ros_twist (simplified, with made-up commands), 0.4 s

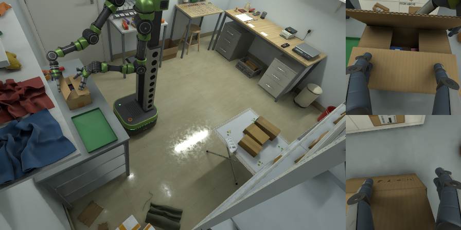R 725 -41 110, 21 0 -98, -1 -100 0, 126, tips 0 -75 145, 12 74 146, -12 74 146. L 579 50 148, 70 3 -72, -1 -100 -5, 126, tips 0 76 145, 12 -74 147, -12 -75 147. Base. Camera 788 1367 1333, -47 -43 -77, -80 58 16

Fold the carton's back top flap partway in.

right_twist: {linear: {x: 0.000, y: 0.000, z: 0.000}, angular: {x: 0.00, y: 0.00, z: 0.00}}
right_gripper: {position: 0.126}
right_thumb: {thumb_x: 0.000, thumb_y: 0.000, thumb_z: 0.000}
right_index: {index_x: 0.000, index_y: 0.000, index_z: 0.000}
right_middle: {middle_x: 0.000, middle_y: 0.000, middle_z: 0.000}
left_twist: {linear: {x: -0.033, y: -0.001, z: 0.081}, angular: {x: 0.00, y: 0.00, z: 0.00}}
left_gripper: {position: 0.126}
left_thumb: {thumb_x: 0.000, thumb_y: -0.003, thumb_z: 0.002}
left_index: {index_x: 0.000, index_y: 0.000, index_z: 0.000}
left_middle: {middle_x: 0.000, middle_y: 0.000, middle_z: 0.000}
cmd_vel: {linear: {x: 0.000, y: 0.000}, angular: {z: 0.000}}
